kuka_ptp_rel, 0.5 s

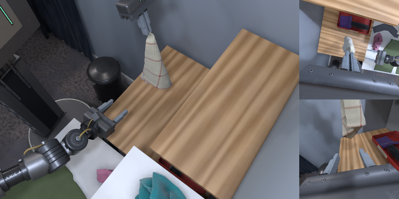R joints 67 32 -92 97 -12 6 -115, 551 27 1019, 18 92 -34, 98 -19 0, 61. L joints 132 24 -114 93 -72 23 -33, 597 202 1282, 30 -6 -95, -19 -98 0, 3. Torso joints 823. Base. Camera 858 -269 1842, -23 41 -88, 90 44 -3

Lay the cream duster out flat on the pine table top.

R: PTP_REL {A1 -1.62, A2 -1.57, A3 1.58, A4 3.83, A5 2.57, A6 -11.55, A7 2.25}
R: GRIP(49.4)
L: PTP_REL {A1 1.50, A2 -3.06, A3 -2.84, A4 -0.38, A5 -0.29, A6 0.21, A7 13.03}
L: GRIP(2.9)
